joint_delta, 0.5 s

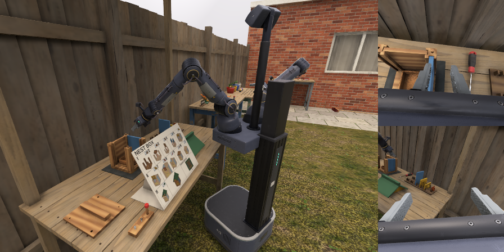R joints -38 -33 -97 111 35 87 35, 256 -391 404, 63 77 -7, 74 -58 35, 110. L joints 84 29 36 99 24 1 115, 419 643 224, 64 34 -69, 47 -89 0, 35. Torso joints 580. Base. Camera -634 1041 641, 73 -58 -35, -62 -78 0

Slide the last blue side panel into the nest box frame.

R499499499500499500500500 L300439415619535370583500 B500500500
